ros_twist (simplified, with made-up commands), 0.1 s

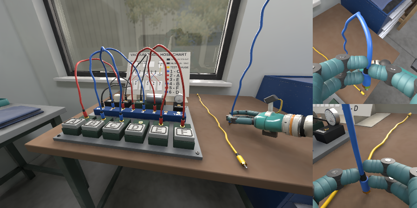R 576 -300 42, 84 47 -29, 47 -88 -7, 5, tips 0 -14 130, 12 5 131, -12 11 130. L 487 -237 463, 25 -66 -71, -86 -48 15, 1, tips 0 12 130, 12 -4 130, -12 -8 130. Base. Head 0 23. Camera 201 0 254, 92 0 -39, 0 -100 0

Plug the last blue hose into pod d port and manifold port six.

right_twist: {linear: {x: -0.029, y: 0.019, z: 0.190}, angular: {x: -0.03, y: 0.01, z: 0.09}}
right_gripper: {position: 0.000}
right_thumb: {thumb_x: 0.000, thumb_y: 0.035, thumb_z: -0.020}
right_index: {index_x: 0.000, index_y: -0.025, index_z: -0.020}
right_middle: {middle_x: 0.000, middle_y: -0.025, middle_z: -0.015}
left_twist: {linear: {x: -0.036, y: 0.127, z: -0.127}, angular: {x: -0.28, y: -0.41, z: -0.38}}
left_gripper: {position: 0.000}
left_thumb: {thumb_x: 0.000, thumb_y: 0.000, thumb_z: 0.000}
left_index: {index_x: 0.000, index_y: 0.000, index_z: 0.000}
left_middle: {middle_x: 0.000, middle_y: 0.000, middle_z: 0.000}
cmd_vel: {linear: {x: 0.000, y: 0.000}, angular: {z: 0.00}}
head: {pan: 0.00, tilt: 0.00}
